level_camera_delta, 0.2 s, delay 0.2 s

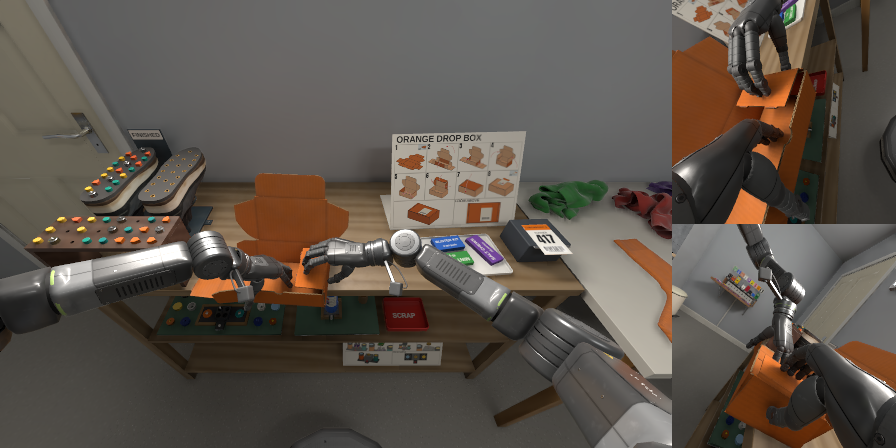R -40 539 385, -58 81 4, -81 -58 6, 56, tips 15 12 125, 21 82 125, 4 84 126, -12 83 121, -28 85 109. L -170 584 357, -10 99 -7, -75 -12 -65, 96, tips 15 12 123, 21 -105 124, 4 -106 125, -12 -107 122, -28 -105 102. Base. Head 0 42. Camera 1408, 0 69 73, 100 0 0

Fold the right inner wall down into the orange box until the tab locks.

R500503501500500499481t500507499i500496500m500497499r500493500l500496500 L497490496495500504500t500500500i500500500m500501502l500500500 B500500500
